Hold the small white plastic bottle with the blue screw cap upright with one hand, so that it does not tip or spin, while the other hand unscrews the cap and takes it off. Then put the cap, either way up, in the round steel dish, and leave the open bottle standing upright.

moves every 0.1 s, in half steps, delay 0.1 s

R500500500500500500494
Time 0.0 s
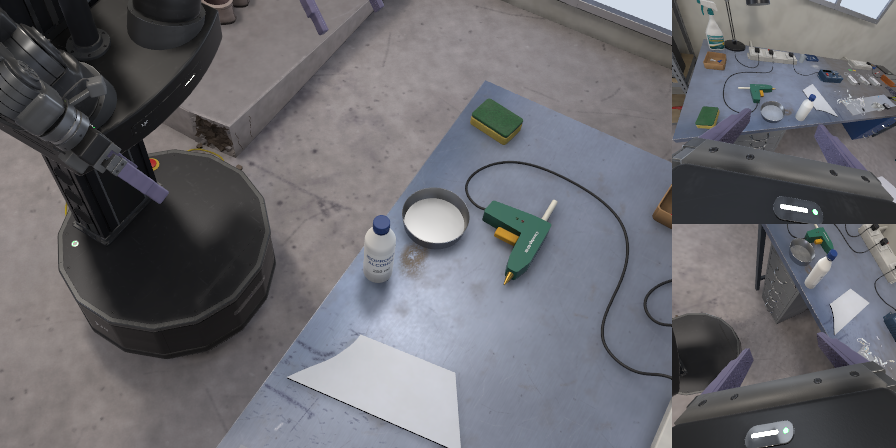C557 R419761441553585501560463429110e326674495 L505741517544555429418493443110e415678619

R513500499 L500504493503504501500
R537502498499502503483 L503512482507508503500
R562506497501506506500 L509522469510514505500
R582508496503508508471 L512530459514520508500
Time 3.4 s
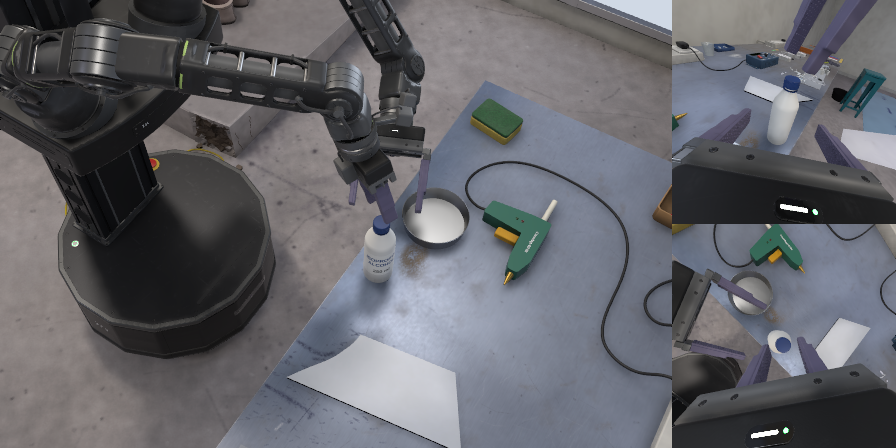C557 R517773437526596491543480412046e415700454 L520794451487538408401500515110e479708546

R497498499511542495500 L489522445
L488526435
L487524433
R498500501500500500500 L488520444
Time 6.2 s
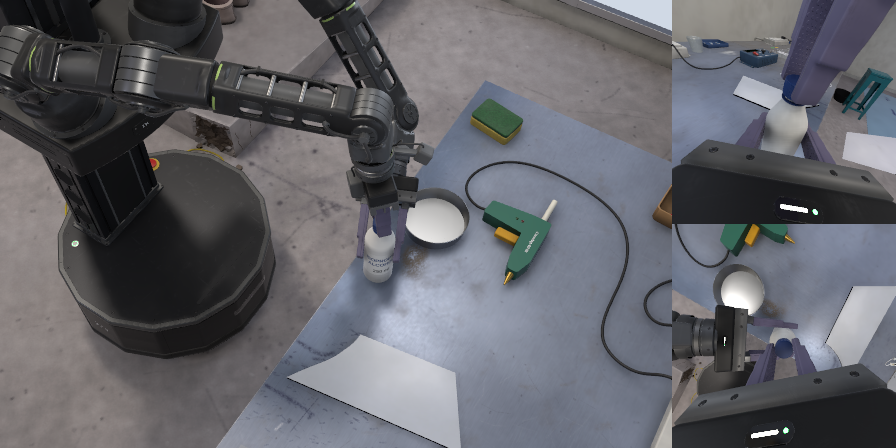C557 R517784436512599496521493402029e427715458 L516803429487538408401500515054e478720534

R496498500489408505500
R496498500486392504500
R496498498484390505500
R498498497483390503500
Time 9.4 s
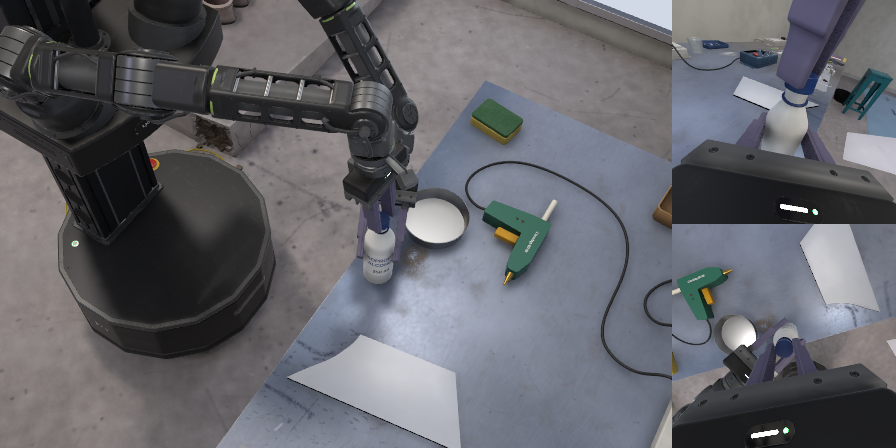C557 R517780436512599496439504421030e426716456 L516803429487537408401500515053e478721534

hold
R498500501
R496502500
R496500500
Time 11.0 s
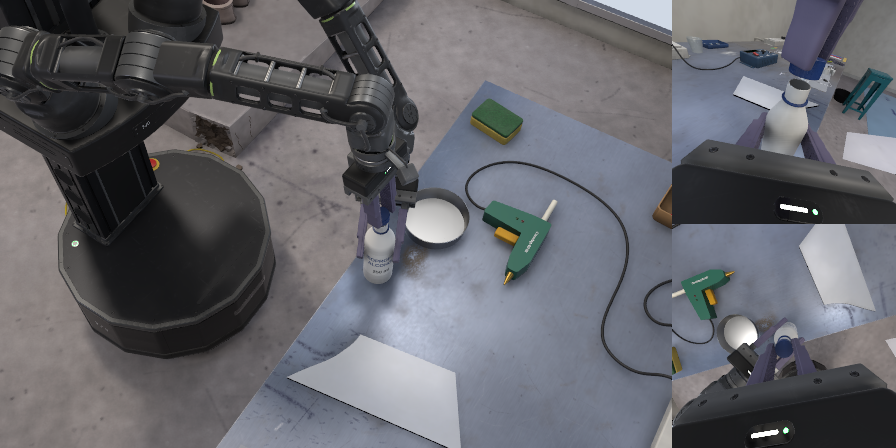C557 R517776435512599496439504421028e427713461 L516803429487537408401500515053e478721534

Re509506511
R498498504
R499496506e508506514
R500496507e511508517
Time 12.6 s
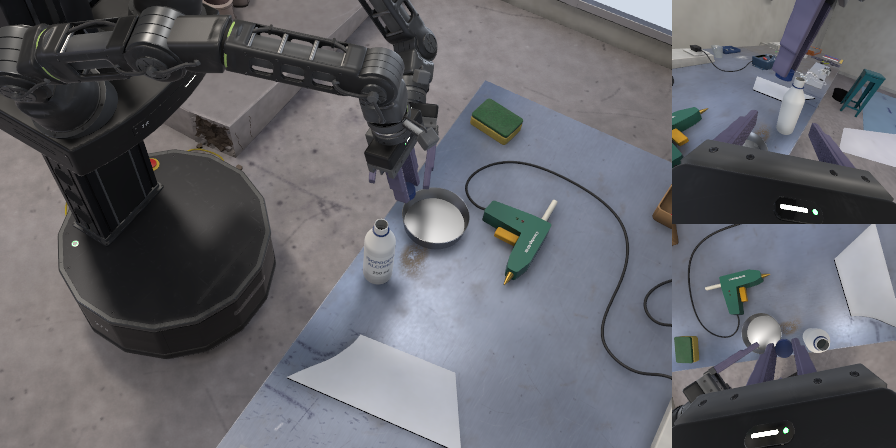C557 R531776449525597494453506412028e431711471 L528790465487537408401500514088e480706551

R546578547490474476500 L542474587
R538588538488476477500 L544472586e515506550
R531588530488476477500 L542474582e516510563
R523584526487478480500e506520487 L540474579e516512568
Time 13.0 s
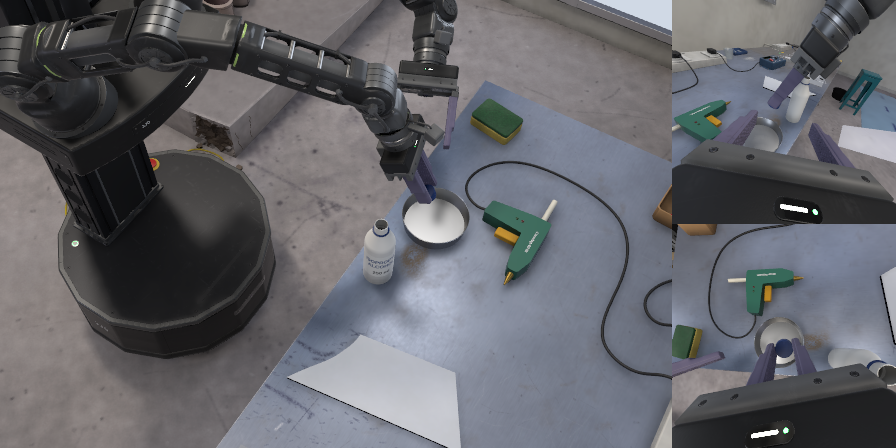C557 R541794459541591492472505404028e431710475 L538785484487537408401500514088e483705561

R514570515489482483500e504522476 L531478565e513514555
R507556507492486486500e503520479 L522482547e510514539
R501530502 L510490524
R497508499 L503496508
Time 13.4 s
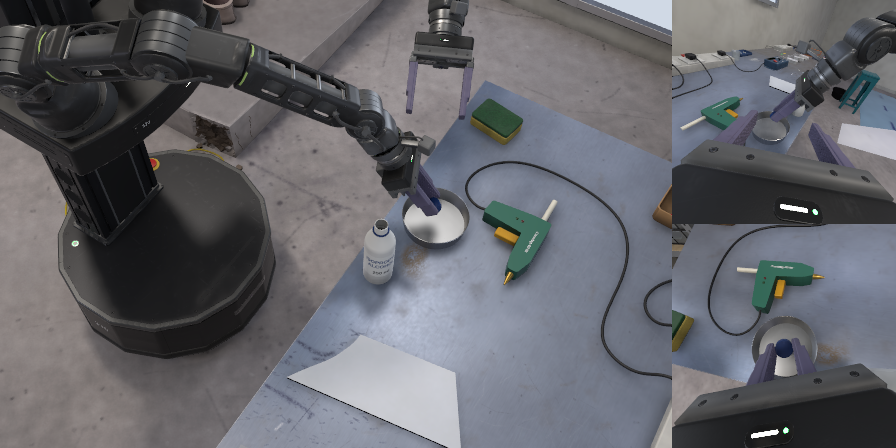C557 R544808462552585491484500401028e432713472 L545781497487537408401500514088e485707574

L497498499
hold
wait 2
R499498498 L496498498
R498496497
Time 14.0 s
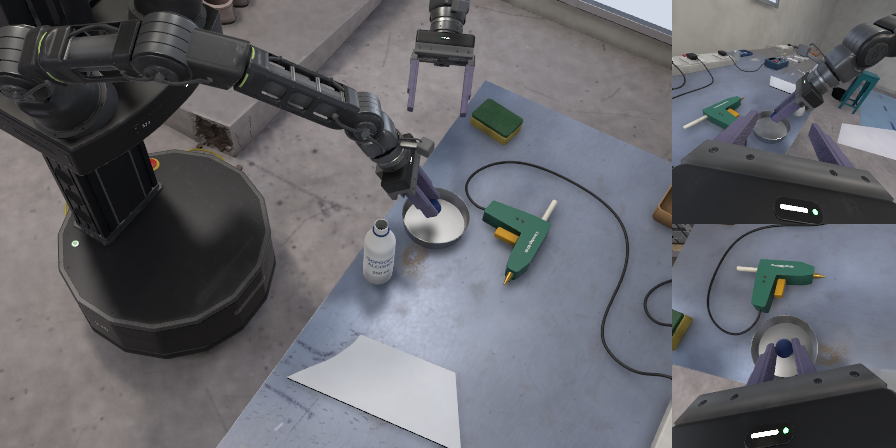C557 R544808462552585491484500401028e432714472 L545781497487537408401500515088e485707574

hold
hold
hold
R497514499
R497530499e505524490
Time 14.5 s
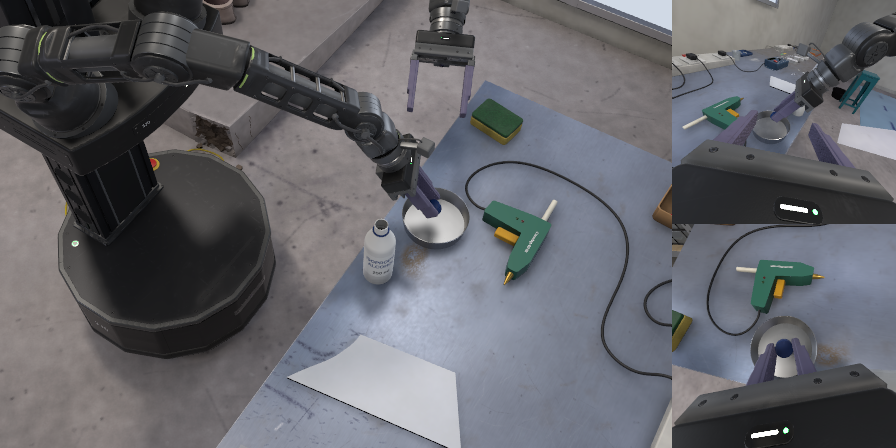C557 R544808462552585491484500401028e432714471 L545781497487537408401500515088e485707574

R497538499
R499536498 L496498498
R498528501
R497518499499500498518
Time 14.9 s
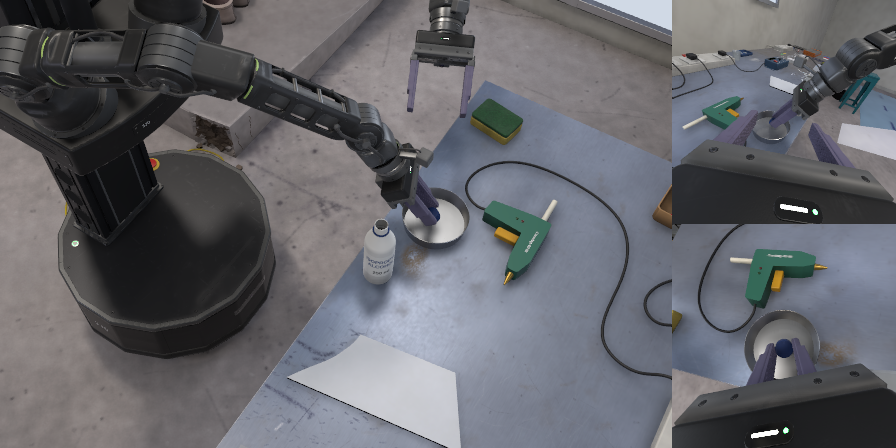C557 R544816462552585491484500401028e433719470 L545781497487537408401500515088e485707574

R497508499
R496502500
hold
R497498499
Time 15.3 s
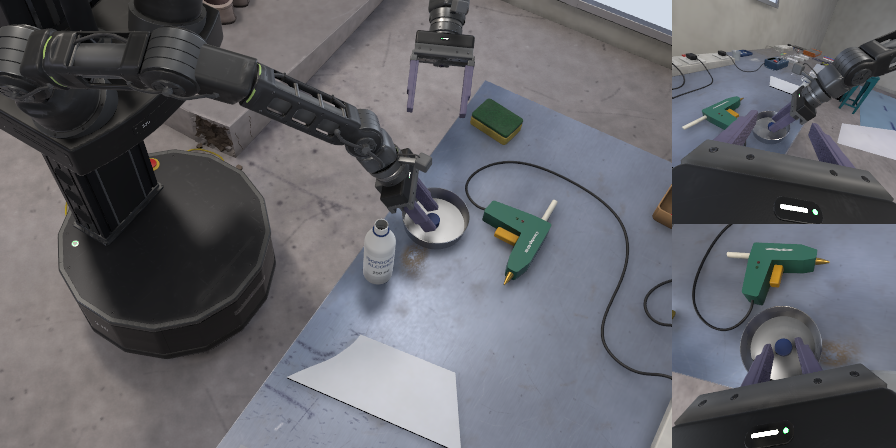C557 R544819462552585491484499401042e434720471 L545781497487537408401500515088e485707574

hold
hold
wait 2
R487480501
R473460503
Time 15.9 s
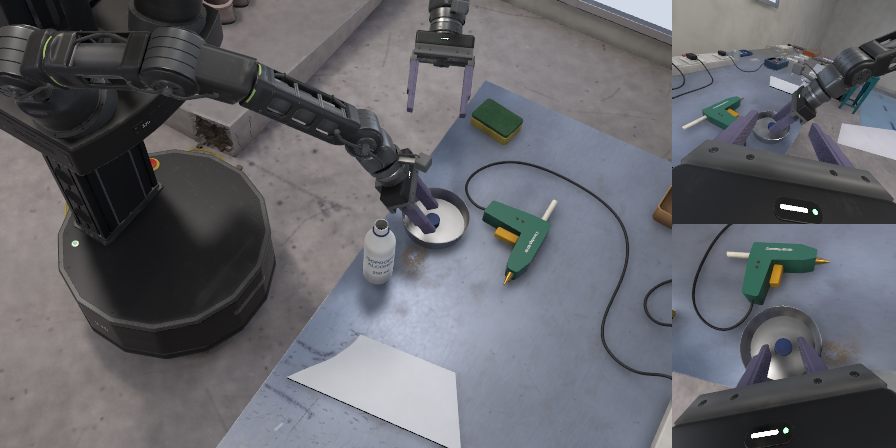C557 R544819462552585491484499401046e434720471 L545781497487537408401500515088e485707574

R464442506501500497500
R457432506500500493500
R452424506499500491500
R448422507498500489500
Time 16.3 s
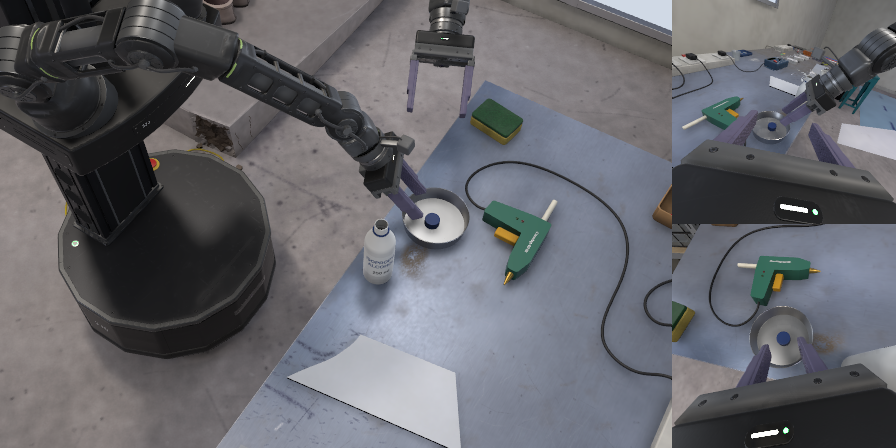C557 R536805463555583491484500401046e428706471 L545781497486537408401500515088e485707574

R448424507498500489500
R450428507499500491500
R459442507500500493500
R470458505499500494500
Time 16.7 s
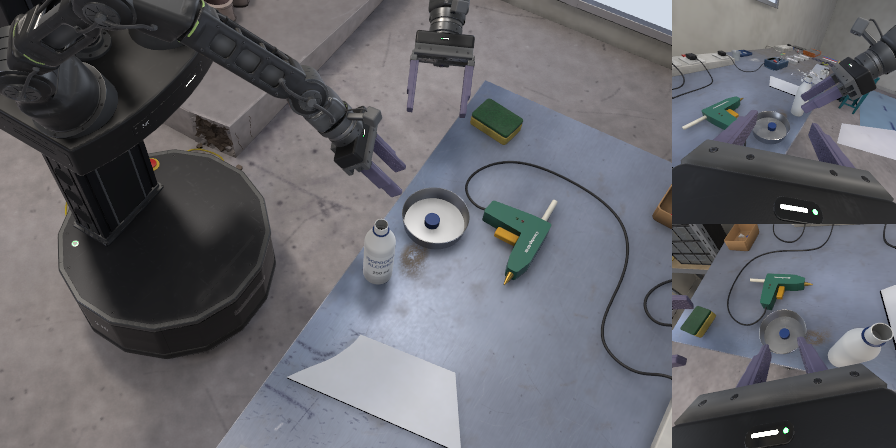C557 R525790465562578490484500401046e416688475 L545781497486537408401500515088e485707574

R482478502
R494492501
hold
hold
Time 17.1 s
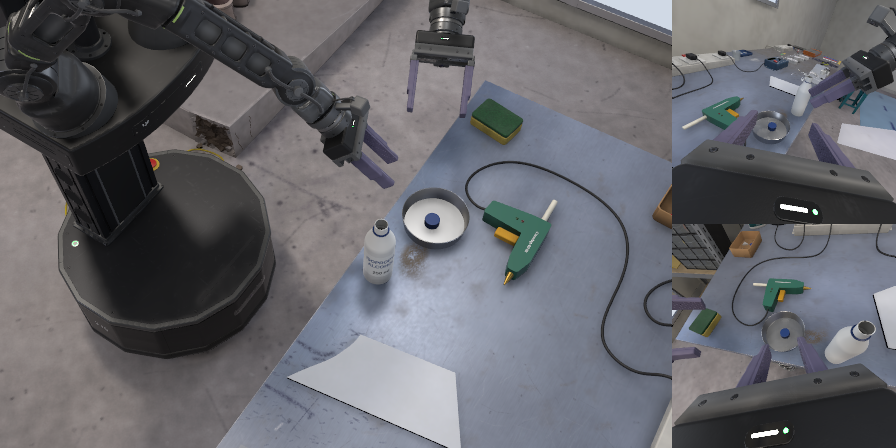C557 R523786465563577489484500401046e411683477 L545781497487537408401500515088e485707574

hold
hold
hold
hold
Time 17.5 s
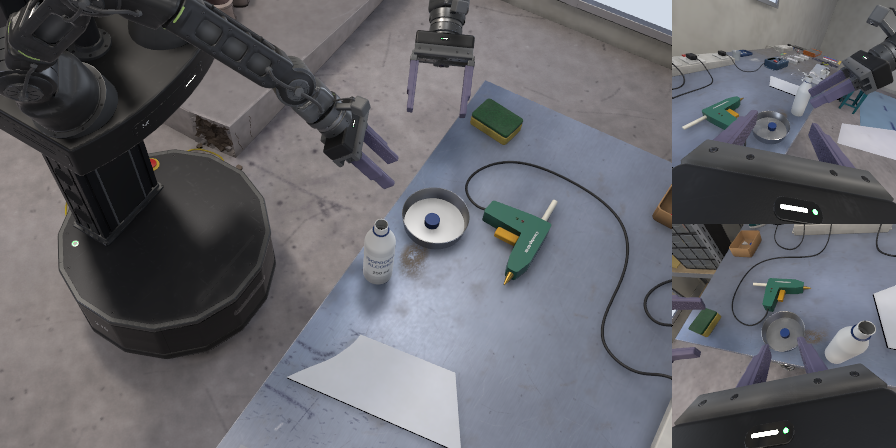C557 R523786465563577489484500401046e411683477 L545781497487537408401500515088e485707574

hold
hold
hold
hold
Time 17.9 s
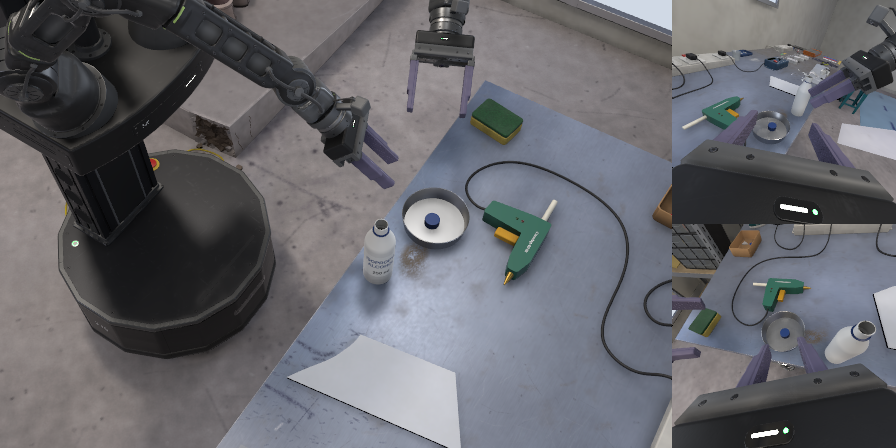C557 R523786465563577489484500401046e411683477 L545781497487537408401500515088e485707574

done
